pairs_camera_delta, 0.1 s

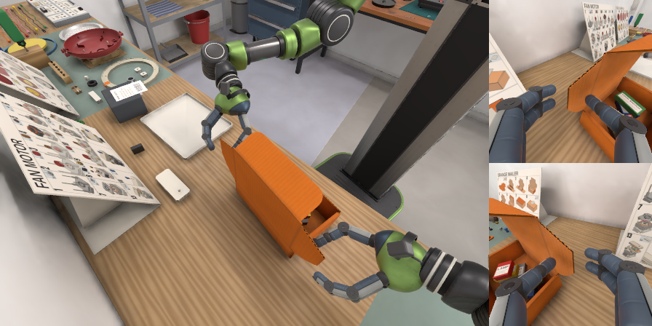R -53 -44 562, -19 97 -17, -98 -18 12, 43, tips 0 -31 146, 12 29 146, -12 30 147. L 139 172 405, -90 18 40, 11 -80 59, 43, tips 0 31 145, 12 -30 146, -12 -30 146. Base. Camera 1391, 1 -59 -80

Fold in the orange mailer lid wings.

R: position x=+7 y=+5 z=-4 grip=-10 thumb thumb_x=+0 thumb_y=+5 thumb_z=+0 index index_x=+0 index_y=-5 index_z=+1 middle middle_x=+0 middle_y=-4 middle_z=+0 | L: position x=-4 y=-6 z=+4 grip=-8 thumb thumb_x=+0 thumb_y=-4 thumb_z=+0 index index_x=+0 index_y=+4 index_z=+0 middle middle_x=+0 middle_y=+4 middle_z=+0 | base forward=+0 left=+0 turn_left=+0.0
